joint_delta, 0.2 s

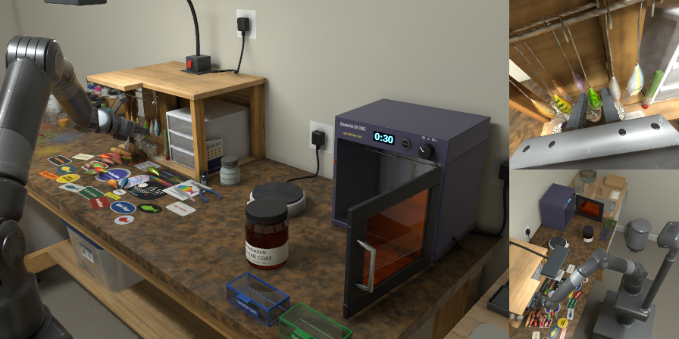R joints -40 42 9 88 -103 46 124, 702 459 967, 92 0 -40, 0 -100 0, 27. Camera -133 -906 1462, 64 66 -38, 71 -70 -2

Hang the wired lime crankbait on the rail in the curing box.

R500500500500500500500492
